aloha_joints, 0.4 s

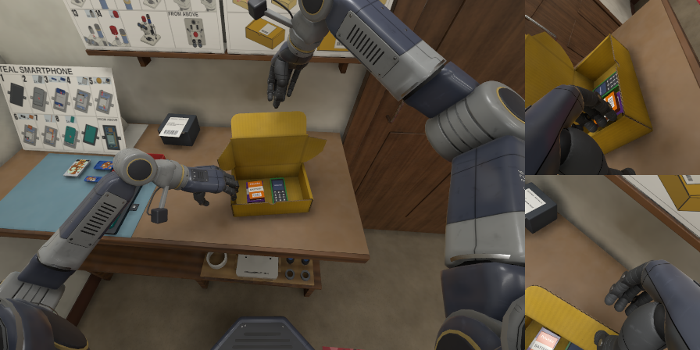R joints 16 100 -69 59 82 -87 40, 602 -31 294, -24 18 -95, 97 15 -21, 32, tips 15 23 124, 21 70 125, 4 70 125, -13 71 122, -28 73 109. L joints 61 51 -77 106 77 -72 -45, 445 121 79, 18 -9 -98, -23 96 -13, 61, tips 15 -9 124, 21 -85 126, 4 -86 124, -12 -85 122, -27 -87 110. Torso joints 548. Base. Head 0 50. Camera 107 0 585, 64 0 -77, 0 -100 0
[1.063, 0.883, -1.340, 1.855, 1.347, -1.252, -0.781, 0.64, 0.015, -0.009, 0.124, 0.021, -0.085, 0.126, 0.004, -0.086, 0.124, -0.012, -0.085, 0.122, -0.027, -0.087, 0.110, 0.273, 1.747, -1.205, 1.024, 1.430, -1.512, 0.695, 0.33, 0.015, 0.023, 0.124, 0.021, 0.070, 0.125, 0.004, 0.070, 0.125, -0.013, 0.071, 0.122, -0.028, 0.073, 0.109, 0.548, 0.000, 0.000, 0.000, -0.001, 0.871]

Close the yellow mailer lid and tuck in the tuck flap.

[1.045, 0.892, -1.362, 1.831, 1.315, -1.266, -0.766, 0.60, 0.015, -0.010, 0.124, 0.021, -0.082, 0.126, 0.006, -0.082, 0.128, -0.012, -0.085, 0.122, -0.027, -0.087, 0.110, 0.229, 1.730, -1.225, 0.996, 1.393, -1.487, 0.799, 0.34, 0.015, 0.023, 0.124, 0.021, 0.071, 0.125, 0.004, 0.070, 0.125, -0.013, 0.071, 0.122, -0.028, 0.073, 0.109, 0.547, 0.000, 0.000, 0.000, -0.002, 0.871]
